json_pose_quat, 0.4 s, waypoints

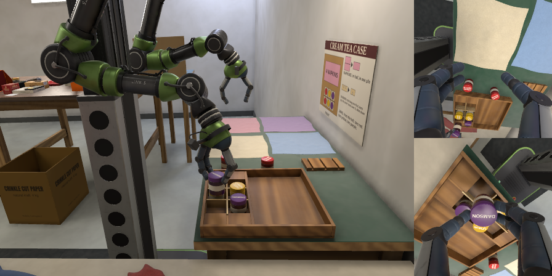R 256 -279 120, 0 0 -100, -77 63 0, 36, tips 0 -27 145, 12 26 146, -12 26 146. L 330 169 222, 0 0 -100, 100 8 0, 61, tips 0 40 145, 12 -39 146, -12 -39 146. Base. Camera 279 -957 487, -6 93 -35, 100 5 -5
{"right": {"position": [0.256, -0.279, 0.120], "rotation": [0.000, 0.428, -0.904, -0.001], "gripper": 0.036, "thumb": [0.000, -0.027, 0.145], "index": [0.012, 0.026, 0.146], "middle": [-0.012, 0.026, 0.146]}, "left": {"position": [0.330, 0.169, 0.222], "rotation": [0.001, 0.679, 0.734, -0.001], "gripper": 0.061, "thumb": [0.000, 0.040, 0.145], "index": [0.012, -0.039, 0.146], "middle": [-0.012, -0.039, 0.146]}, "base": [0.000, 0.000, 0.000]}

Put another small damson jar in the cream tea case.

{"right": {"position": [0.252, -0.290, 0.092], "rotation": [0.001, 0.408, -0.913, -0.001], "gripper": 0.021, "thumb": [0.000, -0.015, 0.141], "index": [0.012, 0.015, 0.144], "middle": [-0.012, 0.015, 0.144]}}
